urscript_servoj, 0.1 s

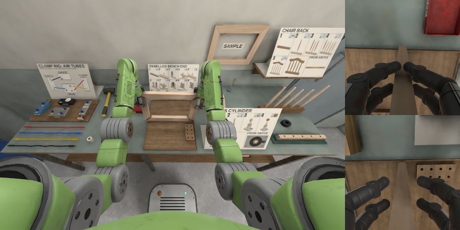R joints -1 24 48 43 120 153 -62, 611 -167 208, 0 8 -100, -100 0 0, 38, tips 19 -26 147, 18 28 147, -18 29 147, -18 -27 147. L joints 2 21 63 26 127 142 -57, 612 208 217, 1 -4 -100, 100 0 1, 2, tips 18 8 147, 18 -10 147, -18 -18 147, -18 20 147. Torso joints 766. Base. Head 0 54. Camera 103 0 783, 59 0 -81, 0 -100 0
servoj([-0.0213, 0.4207, 0.8362, 0.7544, 2.0941, 2.6787, -1.0745]) # right
rq_move(179) # right
set_thumb([0.019, -0.026, 0.147]) # right
set_index([0.018, 0.028, 0.147]) # right
set_middle([-0.018, 0.029, 0.147]) # right
set_ring([-0.018, -0.027, 0.147]) # right
servoj([0.0364, 0.3737, 1.1041, 0.4479, 2.2125, 2.4791, -0.9914]) # left
rq_move(251) # left
set_thumb([0.018, 0.008, 0.147]) # left
set_index([0.018, -0.010, 0.147]) # left
set_middle([-0.018, -0.018, 0.147]) # left
set_ring([-0.018, 0.020, 0.147]) # left
set_torso([0.766])
set_base([0.000, 0.000, 0.0000])
set_head([0.0011, 0.9438])

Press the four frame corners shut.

servoj([-0.0203, 0.4038, 0.8673, 0.7375, 2.0911, 2.6800, -1.0773]) # right
rq_move(199) # right
set_thumb([0.019, -0.020, 0.147]) # right
set_index([0.018, 0.023, 0.147]) # right
set_middle([-0.018, 0.024, 0.147]) # right
set_ring([-0.018, -0.022, 0.147]) # right
servoj([0.0333, 0.3650, 1.0956, 0.4738, 2.1864, 2.5037, -1.0098]) # left
rq_move(255) # left
set_thumb([0.018, 0.005, 0.147]) # left
set_index([0.018, -0.005, 0.147]) # left
set_middle([-0.018, -0.018, 0.146]) # left
set_ring([-0.018, 0.019, 0.147]) # left
set_torso([0.767])
set_base([0.001, 0.000, 0.0001])
set_head([0.0022, 0.9434])
